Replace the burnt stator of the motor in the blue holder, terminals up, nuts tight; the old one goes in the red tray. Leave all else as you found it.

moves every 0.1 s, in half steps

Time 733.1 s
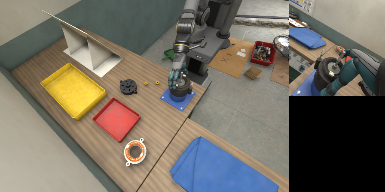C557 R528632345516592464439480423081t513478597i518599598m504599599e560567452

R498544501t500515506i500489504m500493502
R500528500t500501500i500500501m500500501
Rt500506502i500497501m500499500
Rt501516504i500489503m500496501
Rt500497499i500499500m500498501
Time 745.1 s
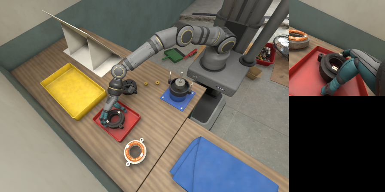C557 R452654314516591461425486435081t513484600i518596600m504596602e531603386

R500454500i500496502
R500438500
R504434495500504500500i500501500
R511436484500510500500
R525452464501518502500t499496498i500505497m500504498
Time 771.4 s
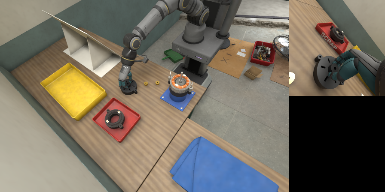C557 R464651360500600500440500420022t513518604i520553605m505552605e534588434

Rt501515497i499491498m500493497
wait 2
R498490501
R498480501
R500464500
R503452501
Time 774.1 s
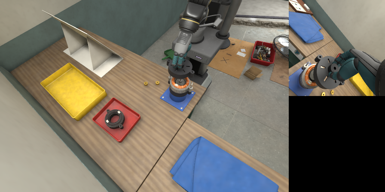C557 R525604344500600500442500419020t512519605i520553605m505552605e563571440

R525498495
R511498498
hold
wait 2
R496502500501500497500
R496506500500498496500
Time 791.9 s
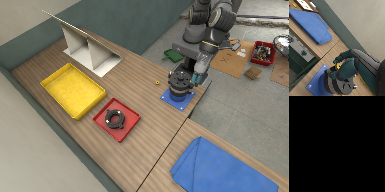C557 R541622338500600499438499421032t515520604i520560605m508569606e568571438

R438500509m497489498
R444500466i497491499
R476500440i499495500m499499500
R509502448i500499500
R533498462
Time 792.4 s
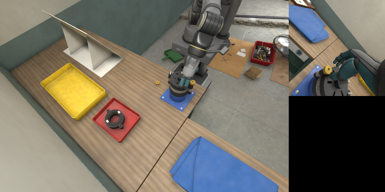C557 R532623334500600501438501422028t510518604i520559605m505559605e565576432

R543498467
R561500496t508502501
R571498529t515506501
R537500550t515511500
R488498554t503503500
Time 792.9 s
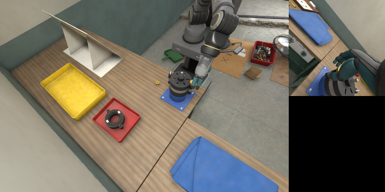C557 R544622335500600500438500422028t514519604i520559605m505560605e569573435

R454500548t499500500
R437500547t497499500m499494499
R438500509m498489498
R442500465i497490499
R476502440m500499500
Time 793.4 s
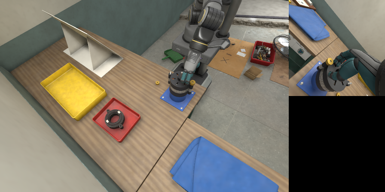C557 R533622339500600500438500422028t513519604i520560605m505559605e566572437

R509502448i500499500
R533498462m500501500
R544498469m500501500
R561498496t509503501
R569498529t515508501
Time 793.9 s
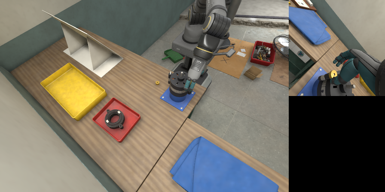C557 R538623331500600500438500422035t506511604i520559605m505559605e567577430

R533500550t512510500
R488498554t502503500
R454500548t498500500
R440500548m498494499
R439500511m498489498
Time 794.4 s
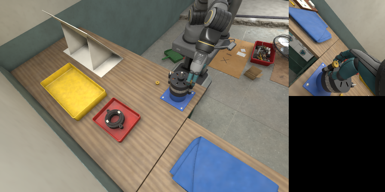C557 R538623340500600500438499421033t514520605i523568606m506563606e568571440

R444500466i497491499
R475502438m500499500
R508502446
R533498462
R544498469
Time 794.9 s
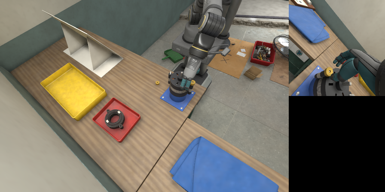C557 R533623333500600501437500422029t505517604i520559605m505559605e566576431

R561498496t508502500m500501500
R570498528t515506501
R537498550t515511500
R490498553t503503500
R454500548t499500500
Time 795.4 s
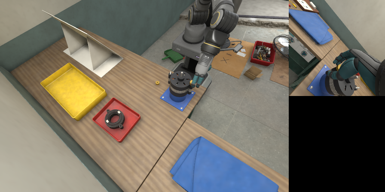C557 R543623336500600499438499421030t516520604i520559605m507566607e569572437

R439502546t497499500m499493498
R439500511t498499500i500499500m498489498
R444498466i498491499
R476500440m500499500
R508502446
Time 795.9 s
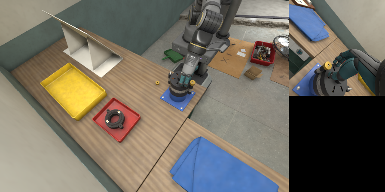C557 R532623335500600501438500422027t513519605i520559605m505558605e566574434

R533500462
R544498469i500501500m500501500
R561500496t509503500
R569500529t515507501
R535500551t512511500
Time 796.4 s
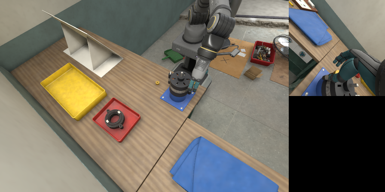C557 R542623332500600500438500422030t512517605i520560605m505559605e569575432

R488498554t502503500
R454498548t498500500
R437500547m498494499
R439500511m498489498
R444498466i497490499
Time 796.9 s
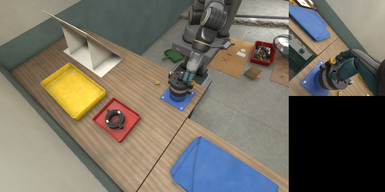C557 R536623341500600500438500422030t513519605i521564605m505560605e568571440

R475500438m500499500
R508502446i500498500
R533500462i500500501
R544498469m500501500
R559500497t509502500i500501500
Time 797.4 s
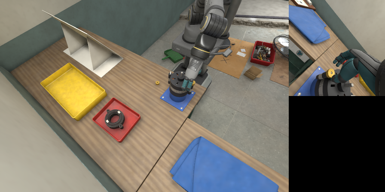C557 R535623332500600501438500422033t501513604i520559606m505559605e566577430

R569500529t515507501
R534500552t512511500
R491498552t502503500
R472498531t498500500
R475500520m498492499
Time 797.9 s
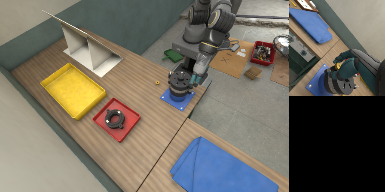C557 R541623338500600500438499421032t514520604i520560605m507569607e569572438

Ri500499500m498489498
Rm499488498
Ri498494499m500488497
Ri498493499m500488497
Ri498491499m500488496
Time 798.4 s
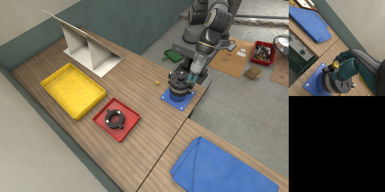C557 R540623338500600500438500422033t513519605i521565606m505563606e569572438

Ri498490499m500488496
Ri498489499m500488496
Ri498488498
Ri498487498m500488496
R502498508i498487497
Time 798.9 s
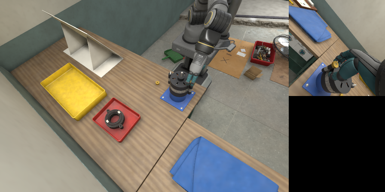C557 R539623338499600500437500422031t513519605i521564606m505561605e569572438

R488500523i498486497
R473500533i498485497
R455500506i498484497
R452498463i498482496m500504501
R476500440i499494498m500508503
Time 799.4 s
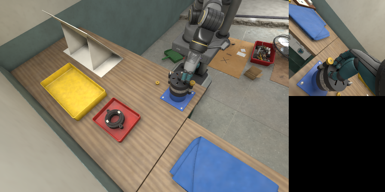C557 R533623339500600500438500422019t513519605i519550603m505551602e567572437

R508502446i501507502m500509503
R533500462i501510503
R544498469i501509502
R561500496t509503500
R569500529t515507501
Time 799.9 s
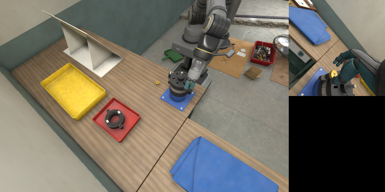C557 R538623331500600500438500422035t506511604i520559605m505560605e568577430

R531500551t512510500
R488498554t502503500
R455498550t498500500m500499500
R440500548
R439500511m498489498
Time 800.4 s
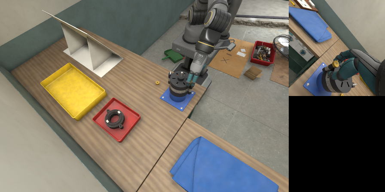C557 R539623339500600499439499421035t514520605i522568606m508567607e569571440

R436500471i498491499m497488497
R454500455i498489499m495488497
R489500458i499496500m495488497
R533500462i500500501m498496499
R543500467i500502500m500503501
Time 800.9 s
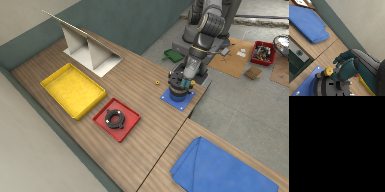C557 R533623333500600501438500422026t506517604i520558605m505555604e566576431

R561500496t508502500m501505501
R569500529t515505501m501504501
R536500548t515510500
R489498551t503503500
R454500548t498501500
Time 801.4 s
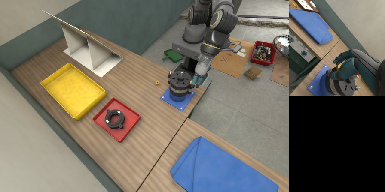C557 R543623336500600499438499421030t516520604i520560605m507566606e570572437

R440500548t497499500m498493499
R436500510m497488498
R433500470i496492499m498488497e485530448
R453500456i497489499m495487497
R491500458i499496500m495487496
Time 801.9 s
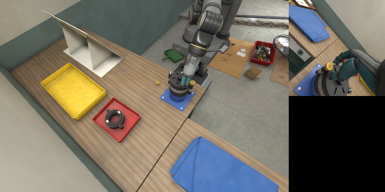C557 R532623335500600500438500421029t513519604i520559605m507561605e567574434

R531500463i500500501m497491497
R545500466i501502500m499501500
R560500495t507502501m501506502
R569498529t514505501
R539498549t516510500
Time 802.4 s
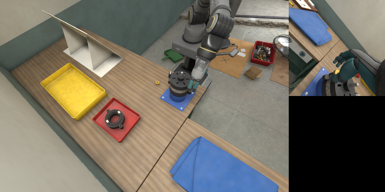C557 R542623333500600500438500422030t510516605i520560605m505558605e570575432

R490498550t504503499
R470500532t499501500
Rt497499500
Rm497489498
Ri498498500m498487497
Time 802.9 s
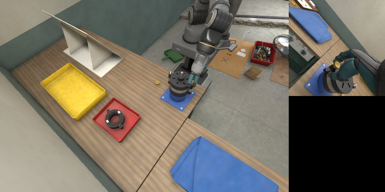C557 R541623338500600500438500421034t513519604i522562605m507569607e570571438

Ri498497500m498485497
R491500505502500499500i497496500m498484496
R486500497500488500500i497495500m498483496
R479500489500476500500m499482495
R480498486500464500500i498494499m500484495
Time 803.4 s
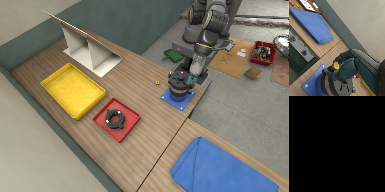C557 R539624337500600500445500416027t513519604i519560606m504558605e569572437

R485498490500464500500t500501500i499496499m501494498
R491498493500472500500t500503501i501500500m501503501
R496498498t500503500m501507502
Rt500504500m500507501
Rt500505500
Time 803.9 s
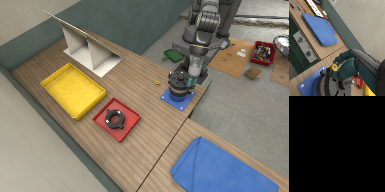C557 R537623336500600500459500409024t513523604i520558606m505560605e566572437

Rm500502500
Rt500504500
Rt500503499i500497499m500499500
Rt501511497i499493499m500495499
Rt502520492i499489497m500491497
Rt503525489i499488496m500489496
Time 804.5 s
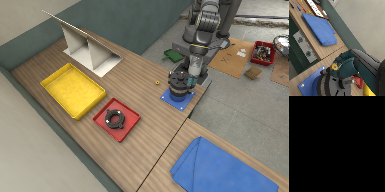C557 R537623336500600500458500409015t513527604i520554605m505554603e566572437

hold
Rt503524490i498487496m500494498
hold
R498498497500502500500
R498498497500512500500m499496499
R498500497500522500500
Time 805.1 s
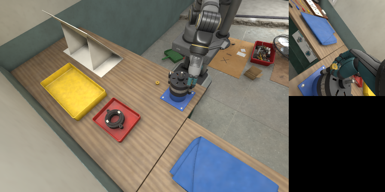C557 R537623336500600500455500411013t512528604i520554605m505552603e566572436

R499500498500530500500
R496500498500534500500
R496498498500534500500
R496498498500534500500
R496498498500534500500t507524490
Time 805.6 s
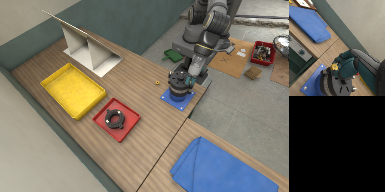C557 R538623336500600500435500424012t509528604i520553605m504552603e569574434

R496500498500536500500
R496500498500536500500t509524489
R495500499499534503500
Rt511524489m500495498
R495498499500512500500
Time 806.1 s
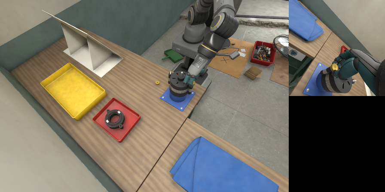C557 R538624336499600500420500440011t508529603i520553605m504551603e572576431

R496498498500504500500
Rt513524489
hold
R497500499500500500500
hold
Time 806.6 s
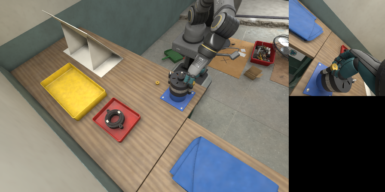C557 R538624336500600500420500440011t508529603i520553605m504551603e573576431

Rt514524489i497487495
hold
Rt512520492i497489496m500497499
Rt504509497i499495498m500499499
Rt499500500i501500500m500501500
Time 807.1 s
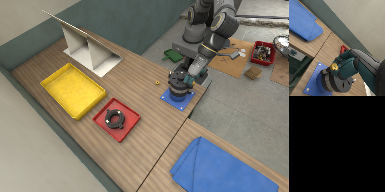C557 R538624336500600501420500440012t509528604i520554605m504551603e572576431

Rt499499500i501501500m500501500
Rt500499500i500502500m500502500
Rt501499499i500503500m500503500
Rt501496499i500505500m500505500
Rt503492500m500507501
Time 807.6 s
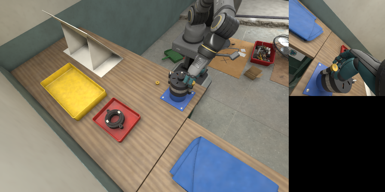C557 R538624336500600501420500440021t508524603i521558605m504556603e572576431

Rt505491501m501505502
Rt503495501i499502500
R498498501
R498482501t501501501m500501501
R497460499m500501501
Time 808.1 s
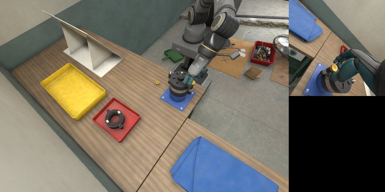C557 R538622336499600501420500440030t512517604i520561605m505560605e572576431

R494440501
R493434504
R483444515
R471456525500498500500t500499500i500501501m500501500
R452472540500494500500t500498500i500502501m500502500
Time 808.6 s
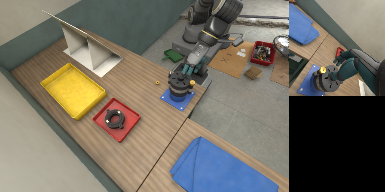C557 R534611338499600500420500440031t513518605i520561605m505561605e571575431

R438486551500492500500i500502500
R421494566499490498500
R410500575499488498500
R402508582500486500500
R402520582500486500500
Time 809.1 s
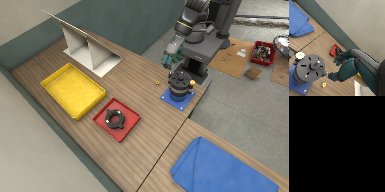C557 R517610353500600500426500433034t513516605i520563605m505563606e566569443

R417550571500486500500
R435582555500486500500
R458610535500486500500
R469622523500486500500
R478622518500488500500
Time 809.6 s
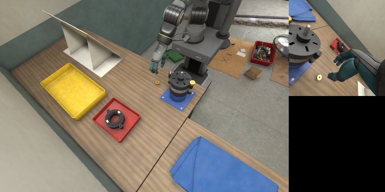C557 R505630362500600500433500425034t513516605i520563605m505563606e563568448

R481616516500488500500
R487594513500490500500
R489568509
R493540504500496500500
R497518502
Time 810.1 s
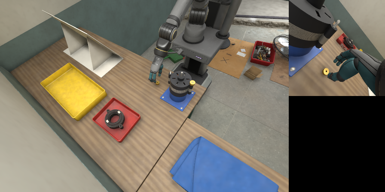C557 R503647364500600500438500422034t513516605i520563605m505563606e560569445

hold
hold
hold
R500514500
R500528500
R501540502
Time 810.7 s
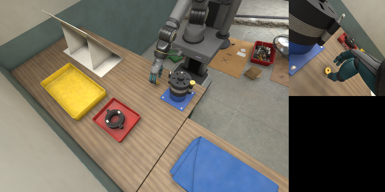C557 R503650364500600500438500422034t513516605i520563605m505563606e559570444

R501542502
R501538502
R501534502
R500520500
R500510500
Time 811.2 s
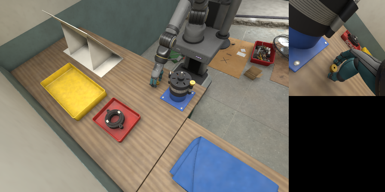C557 R503657364500600500438500422034t513516605i520563605m505563606e558571441

hold
Rt500504500i500498500m500497500
Rt500507500i500496500m500495500
Ri500496500m500495500
Rt500506500i500495500m500494500
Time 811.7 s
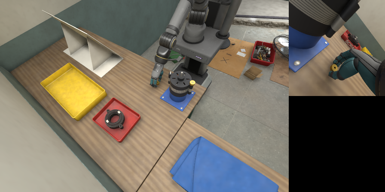C557 R503657364500600500438500422024t513522605i520559605m505558606e558571441

Rt500505500i500496500m500494500
Rt500505500i500496500m500494500
Rt500505499i500495500m500494499
Rt500501499m500499499
hold
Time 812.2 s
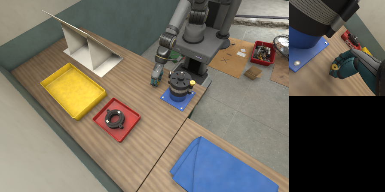C557 R503657364500600500438500422016t513525605i520554606m505553605e558571441

Rt500508498m500496498
Rt501515496i499496499m500493498
hold
Ri499495498
hold
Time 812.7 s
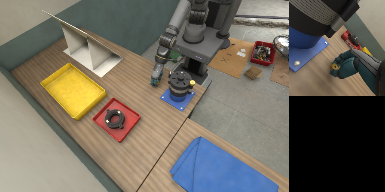C557 R503657364500600500438500422014t513527604i520554605m505553606e558571441

Rt501512496
hold
hold
R498482501
R500462500
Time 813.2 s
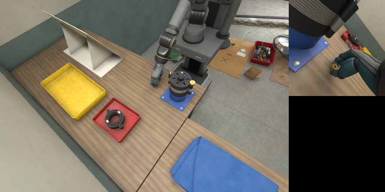C557 R503656364500600500438500422014t513527604i520554605m505553606e558571441

R502430496
R508406493
R512390488
R515380486
R519380481
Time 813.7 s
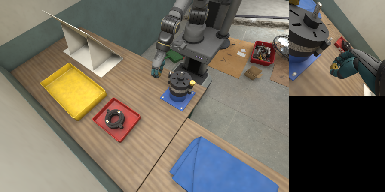C557 R505635362500600500438500422014t513527604i520554605m505553606e561568447

R523382477
R538398466
R549418454
R555450451
R546476456t500511497m500493497
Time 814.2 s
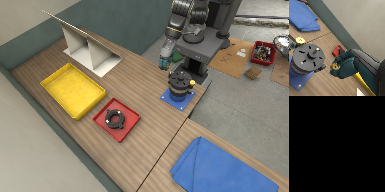C557 R515617354500600500438500422014t513527604i520554605m505553606e564568447

R530494473
R513498487
hold
hold
hold
R499506503
